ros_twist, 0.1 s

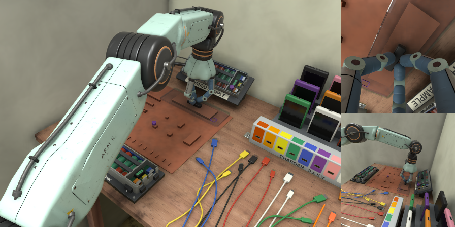R 537 -365 29, -5 5 -100, 69 -72 -7, 7, tips 0 -14 145, 8 7 143, -8 7 143. Camera -254 -161 608, 78 -12 -62, -13 -99 4

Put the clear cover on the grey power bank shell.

twist: {linear: {x: 0.000, y: 0.000, z: 0.017}, angular: {x: 0.00, y: 0.00, z: 0.00}}
gripper: {position: 0.000}
thumb: {thumb_x: 0.000, thumb_y: 0.000, thumb_z: 0.000}
index: {index_x: 0.000, index_y: 0.000, index_z: 0.000}
middle: {middle_x: 0.000, middle_y: 0.000, middle_z: 0.000}
